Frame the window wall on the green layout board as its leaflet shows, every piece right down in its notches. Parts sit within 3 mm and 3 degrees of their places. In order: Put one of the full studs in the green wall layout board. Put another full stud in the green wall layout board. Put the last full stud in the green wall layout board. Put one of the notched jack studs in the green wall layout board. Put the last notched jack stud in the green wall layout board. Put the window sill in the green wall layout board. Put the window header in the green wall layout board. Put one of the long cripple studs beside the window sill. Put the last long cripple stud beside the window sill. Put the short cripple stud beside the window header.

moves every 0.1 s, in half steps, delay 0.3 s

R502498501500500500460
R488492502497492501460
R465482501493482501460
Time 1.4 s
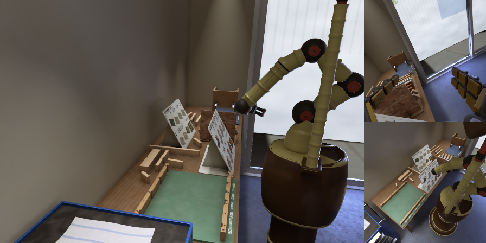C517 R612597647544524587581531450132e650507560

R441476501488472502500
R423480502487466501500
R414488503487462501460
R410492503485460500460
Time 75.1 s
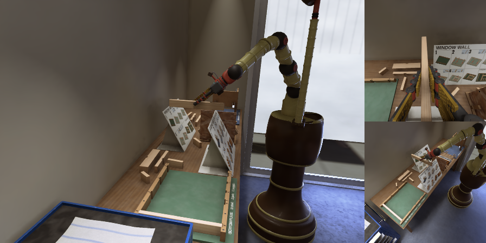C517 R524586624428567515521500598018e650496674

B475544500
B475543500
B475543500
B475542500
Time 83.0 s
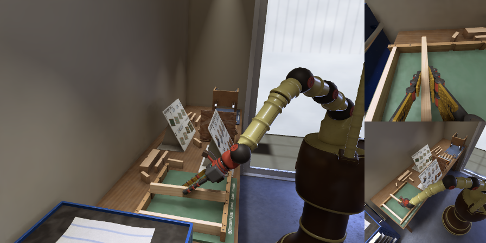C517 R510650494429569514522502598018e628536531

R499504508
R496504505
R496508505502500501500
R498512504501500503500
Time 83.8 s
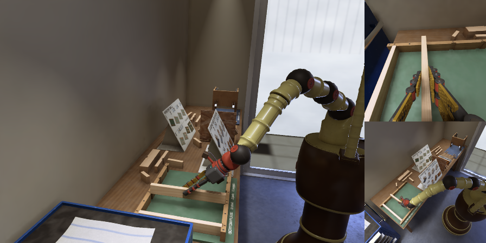C517 R510651494428568514521502598018e627538531

hold
R506492500
R510490502498500499500
hold
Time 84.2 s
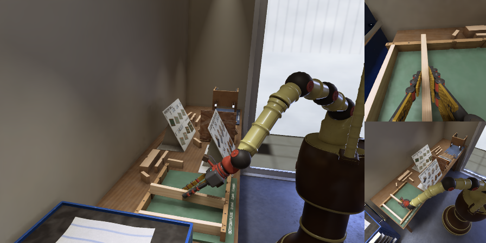C517 R509655494427567516522502597019e626541530

hold
R502494501
R501482503500500496500
R503466503498502490500
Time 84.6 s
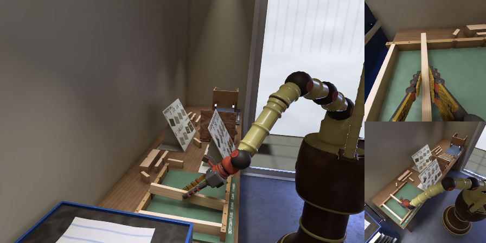C517 R510655494428567515522502598018e627540530

R503454503495502485500
R505454504496500483500
R503462503497500486500
R502474501498500490500
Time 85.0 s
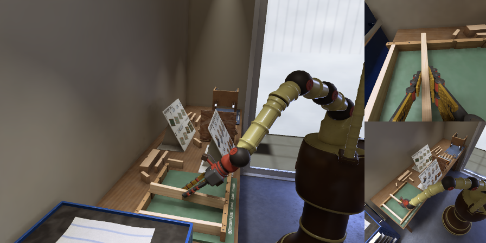C517 R510653494430570515522502598018e627538531

R503486499
hold
R504494502
hold
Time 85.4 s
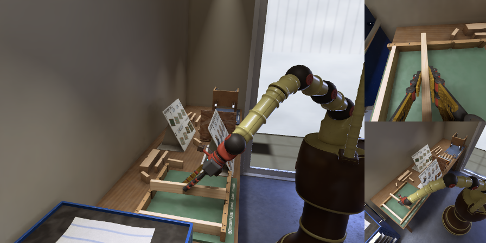C517 R510646494437577513522502597018e627533534

hold
hold
hold
R504500502
R504504502
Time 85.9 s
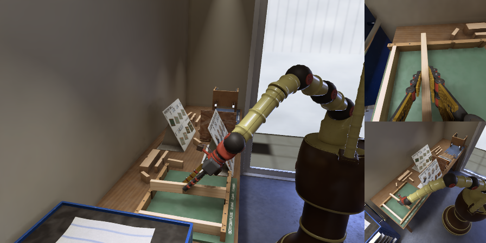C517 R510645494437577513522502597018e627533534

R504508502502500501500
R504508502
R504508500
R504508500499500502500
R504506502
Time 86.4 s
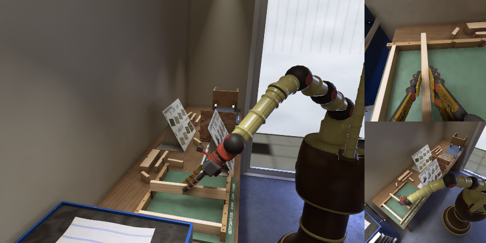C517 R510647494437577513522502597018e627534534

R504506502
R503504503500500500500
R506504507501502498500
R506502511
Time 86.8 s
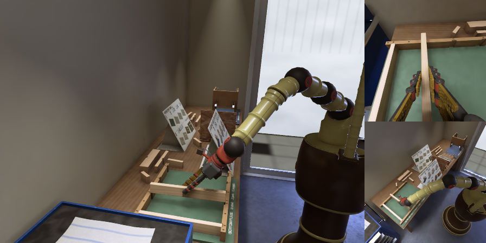C517 R510650494437576513522502597018e626536533

R501500509
R496498505500500500500
R497500503
R501504503500500504500
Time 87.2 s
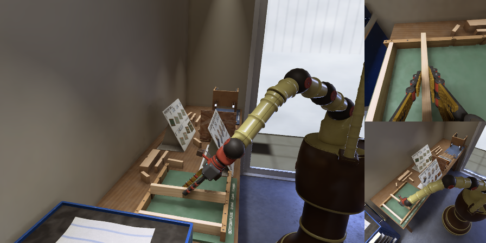C517 R510651495438577514523501597018e626537533

R502508501500500504500
R503508497
R504506495501502503500
R504502495
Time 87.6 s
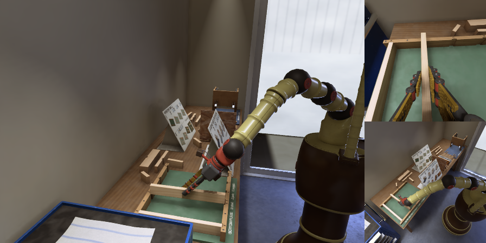C517 R509652495437576514523501597018e626538533

hold
hold
hold
hold
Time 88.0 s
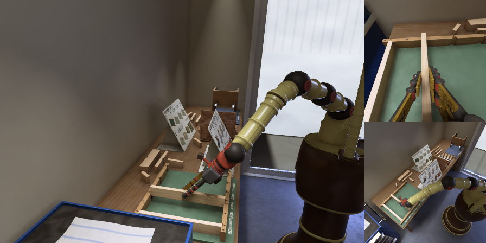C517 R509655494436575515523501597018e625540532

R504508500498500499500
R503522499499500497500
R503532499
R503526499
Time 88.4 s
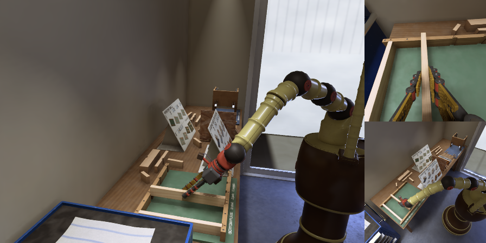C517 R509654494436575515523501597018e625540532

R505520498
R504510500497500501512
hold
R503496499
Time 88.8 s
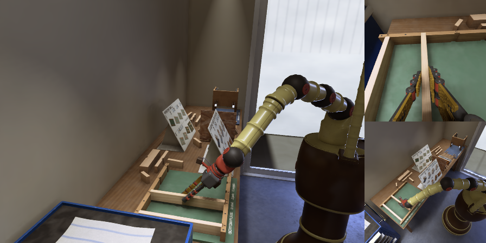C517 R509660494437576515523500597018e624544531

hold
R504496502500500500500
hold
hold
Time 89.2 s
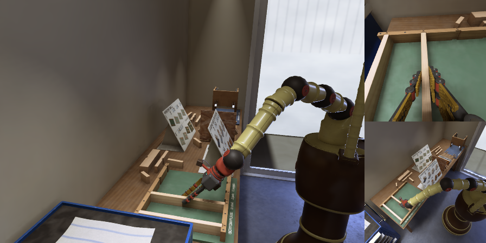C517 R509662494437576514523501597025e624545531

hold
hold
hold
R504470502500500500504
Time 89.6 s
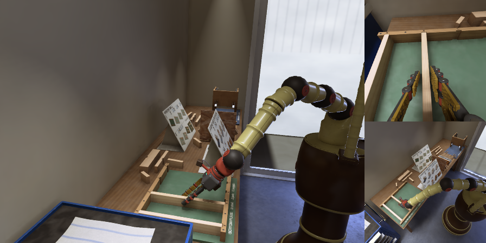C517 R509662494437576514523501597030e624545531

R504444502
R506414502499496502500
R511410509501490503500
R518400520501478503500
R528402536501468503500
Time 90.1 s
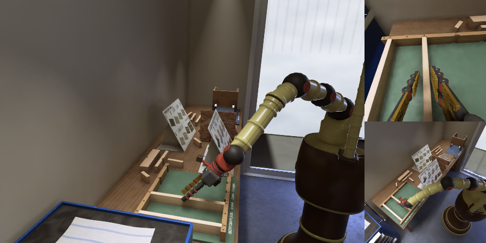C517 R509655494437576514523501597033e625541532

R539408553501464503500
R547416563500464500500
R553428574501464498500
R554436579501464498500
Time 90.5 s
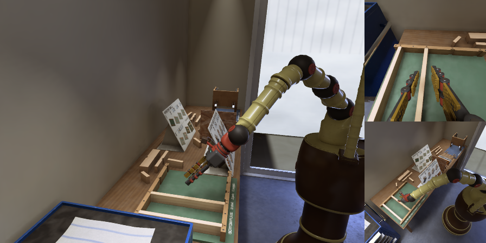C517 R514634500433574501503501600034e633518542

R552446587501464498500
R546450591501464498500
R540458591500466500500
R535468588500468500500
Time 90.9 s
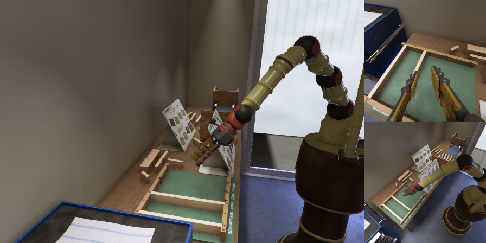C517 R522622513434574487481501598034e640504554

R528472590500468500500
R521472600499466502500
R512470607497464503500
R502470609496464505500
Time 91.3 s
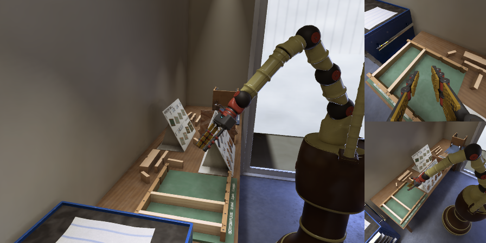C517 R529612533439573470456500590034e647491573

R491474609496464505500
R483478608497464503500
R477482607497464501500
R470482607497464503500
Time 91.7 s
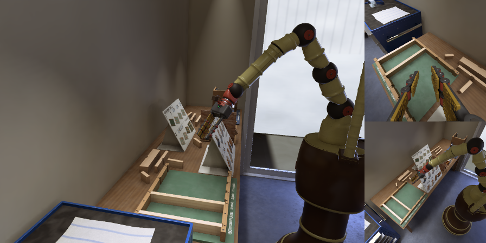C517 R529607552445571456437500578034e648489584

R464486606497464503500
R460490605497464501500
R459496598497466501500
R460504590497468501500
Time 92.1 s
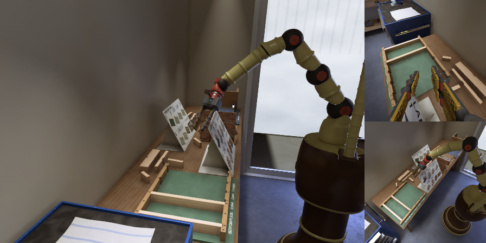C517 R522603576459568440418500557034e638498603

R469512569497474501500
R481516546499480502500
R493514521499488502500
R500502506
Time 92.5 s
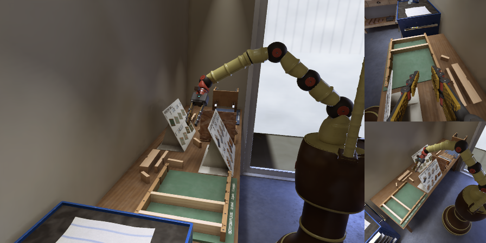C517 R514604592472568432408501539034e628511612

hold
R503494499499502502500
hold
hold
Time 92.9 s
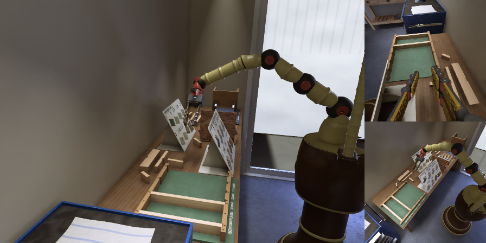C517 R512607597477567430405500531034e622521617

hold
hold
hold
R503496499
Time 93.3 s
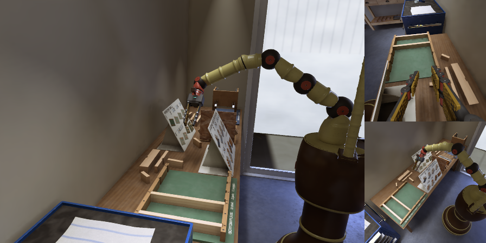C517 R511607597476567430405500532034e622520617

hold
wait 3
B501498500
B503493500
B506488500
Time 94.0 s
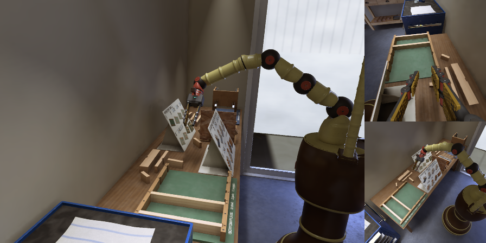C517 R511607596476567430405500532034e622521617

B509484500
B511479500
B513474500
B515470500
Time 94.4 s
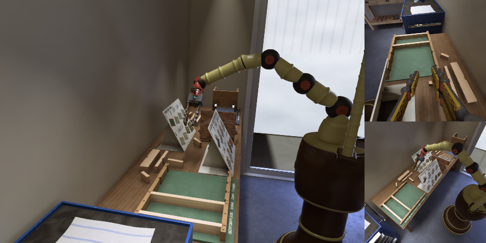C517 R511607600476567430405500532034e622521620

B518466500
R504496500 B520462500
B522457500
B524453500
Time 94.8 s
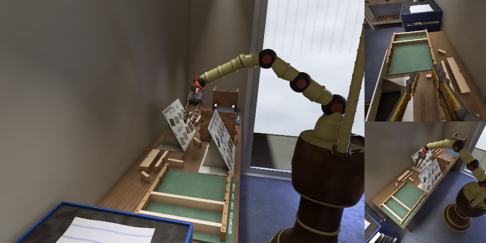C517 R512607614476567430405500532034e623521635

B526450500
B527447500
B529444500
B530441501
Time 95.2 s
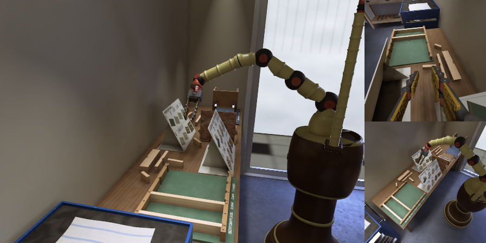C517 R512607632476567430405500532034e623521650

B532438500
B533435500
B534433500
B535432500
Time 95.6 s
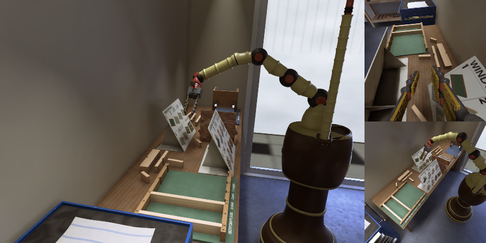C517 R512607661476567430405500532034e623521682

B535431500
B536430500
B536429501
B537428501
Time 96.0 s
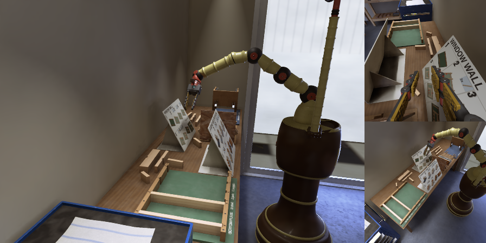C517 R513607688476567430405500532034e624521705

B537428500
B537428500
B536429500
B536430500
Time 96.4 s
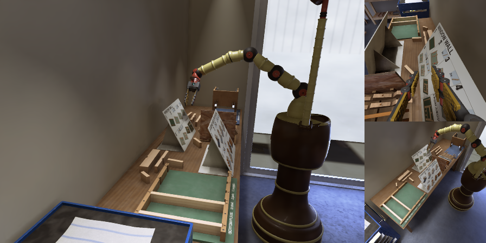C517 R513607724477567429405500532034e624520745

B535431500
B535433500
B534434500
B533436500
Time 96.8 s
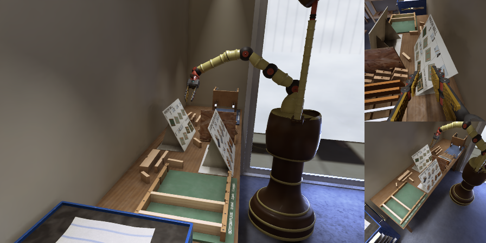C517 R514607752476567429405500532034e625520769

B531439501
B530442500
B528445500
B527448500
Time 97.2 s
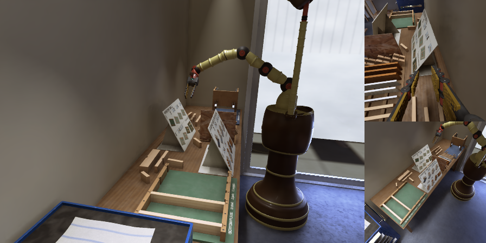C517 R514607782477567429405500532034e625520800

B525451500
B523454500
B521458501
B519463501
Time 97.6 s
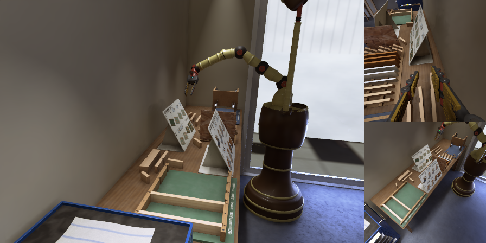C517 R514607809477567429405500532034e625520830

B517467500
B515471500
B512476500
B510481500
